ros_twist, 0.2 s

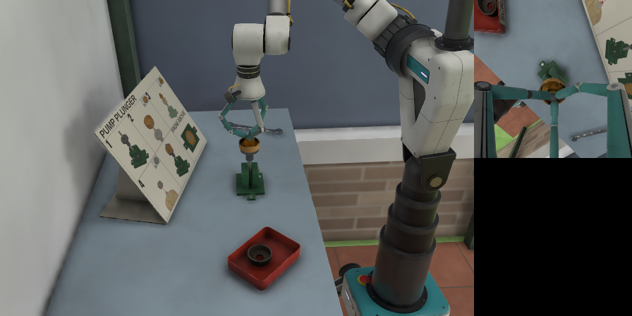R 475 -93 961, 0 2 -100, 27 -96 -2, 11, tips 0 -11 166, 11 6 166, -9 8 166. Camera 613 975 1625, -8 -83 -55, -99 11 -3

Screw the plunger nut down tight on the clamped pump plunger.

twist: {linear: {x: -0.001, y: -0.001, z: -0.014}, angular: {x: -0.04, y: -0.01, z: -0.04}}
gripper: {position: 0.012}
thumb: {thumb_x: 0.000, thumb_y: -0.025, thumb_z: 0.005}
index: {index_x: 0.045, index_y: 0.020, index_z: 0.021}
middle: {middle_x: -0.040, middle_y: 0.025, middle_z: 0.020}
